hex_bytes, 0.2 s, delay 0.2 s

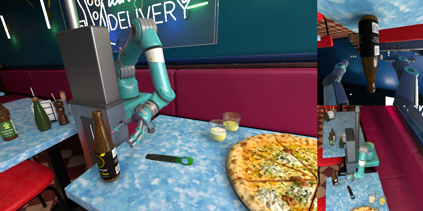R -140 261 458, -65 38 -66, 71 0 -70, 94, tips 0 -55 122, 10 54 123, -10 54 123. Camera 381, -3 34 94, 100 8 0

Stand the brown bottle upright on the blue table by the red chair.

7F57F77E98008008001A6800800800800800800800800800
